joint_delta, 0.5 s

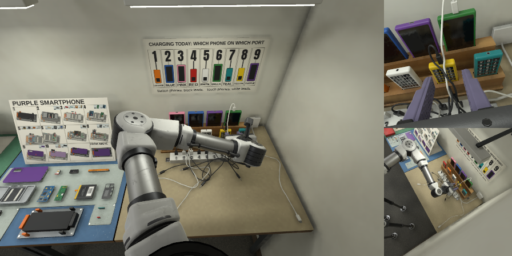R joints -26 91 112 117 -20 -84 -110, 787 -203 161, 86 2 -51, 4 -100 1, 41. Torso joints 690. Base. Head -3 44. Camera 252 -4 726, 72 -3 -69, -5 -100 0

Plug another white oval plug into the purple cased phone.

R559459316443021434610505 T503 B500500500
